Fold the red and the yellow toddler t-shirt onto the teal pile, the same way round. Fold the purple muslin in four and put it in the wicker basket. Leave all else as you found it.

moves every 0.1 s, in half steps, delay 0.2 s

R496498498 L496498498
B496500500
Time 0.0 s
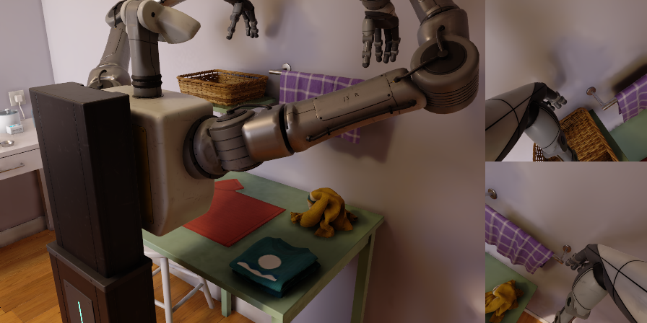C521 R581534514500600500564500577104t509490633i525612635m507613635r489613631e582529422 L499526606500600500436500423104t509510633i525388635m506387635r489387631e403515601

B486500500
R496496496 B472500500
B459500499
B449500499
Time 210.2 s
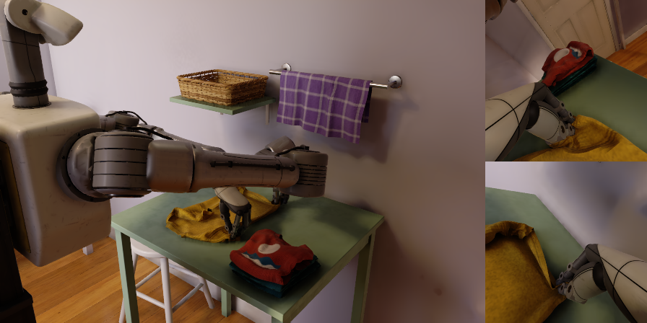C521 R528657564495600494531508595000t518546634i527555636m505554637r489551631e530587455 L492660514501600499421501561000t517459635i526445636m506447635r489448631e398596570

R494486499503530494500t503528486 L489476507496500496500t504469486
R492488501504530496500t503528486 L489480507496500496500t504469486
R494488501506532495500t503528486 L489480509498500496500t504469486
R492488501504532496500t503528486 L487482509498500496500t504469486
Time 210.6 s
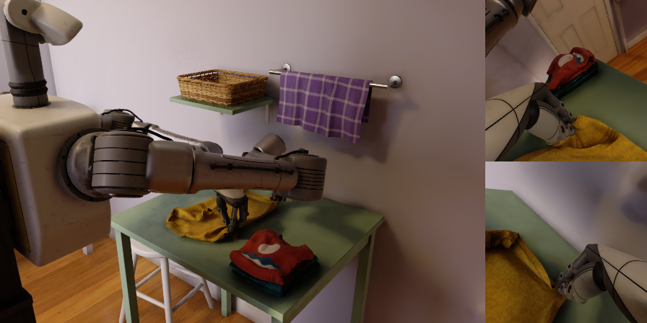C521 R528655564498600498552503586000t518546634i527555636m505554637r489551631e529589455 L490656516504600496421506561000t517459635i526445636m506447635r489448631e394595572

R490490501504530496500t503528486 L485480510498502496500t504469486
R490492503504530498500t503528486e485508524 L483480512498500496500t504469486
R488492503506530497500t503528486e485506526 L483478512496500496500t504469486
R488490503506530495500t503528487 L481478514496500496500t504469486
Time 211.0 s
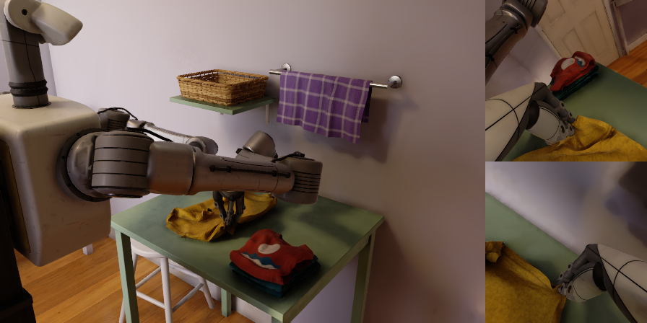C521 R526652565500600502570499572000t518546634i527555636m505553637r489551631e527592458 L488652518507600495421509561000t517459635i526445636m506447635r489448631e390595575

R488490503504528496500t503528486 L483480512498500496500t504469486
R492490503502524498500t503528486 L485482512t504469486
R492492503502518498500t503528486 L487486507498500498500t504469486
R494494503502514498500t503528486 L490490505t504469486
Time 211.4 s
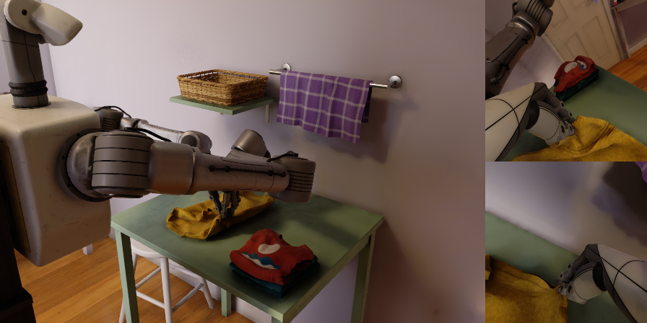C521 R525651566503600505584495555000t518546634i527555636m505554637r489551631e525593462 L484648521510599492421513560000t517459635i526445636m506447635r489448631e384594577

Rt503528486 L494494503t504469486
Rt503528486 Lt504469486
Rt503528486 Lt504469486
Rt503528486 Lt504469486
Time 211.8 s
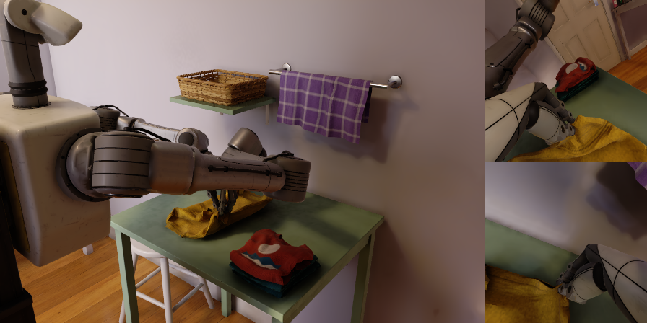C521 R524650567504600505588494548000t518546634i527555636m505554637r489551631e522594465 L483646523511599491421514560000t517459635i526445636m506447635r489448631e382593578

Rt503528486 Lt504469486
R498498498t503528486 Lt504469486
R498498498500502500500t503528486 Lt504469486
R498498500t503528486 Lt504469486
Rt503528486 Lt504469486
Rt503528486 Lt504469486
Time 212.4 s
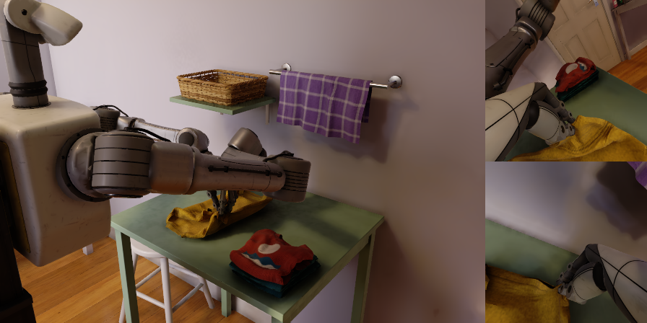C521 R524650567504600505588494547000t518546634i527555636m505554637r489551631e522594465 L483646523511599491421514560000t517459635i526445636m506447635r489448631e382593578

Rt503528486 Lt504469486
Rt503528486 Lt504469486
R498498498t503528486e501486506 Lt504469486
Rt503528486e507454511 Lt504469486
Rt503528486e510426517 Lt504469486
Rt503528486e506416519 Lt504469486
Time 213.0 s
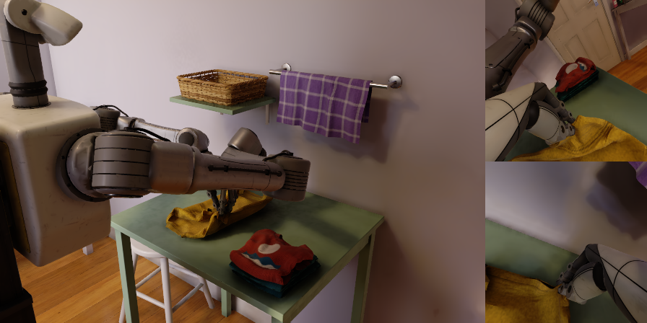C521 R524650567504600505588494547000t518546634i527555636m505554637r489551631e522593465 L483646523511599491421514560000t517459635i526445636m506447635r489448631e382593578

Rt503528486e499414524 Lt504469486
Rt503528486e491414527 Lt504469486
Rt503528486e483418532 Lt504469486
R498498498t503528486e477422533 Lt504469486
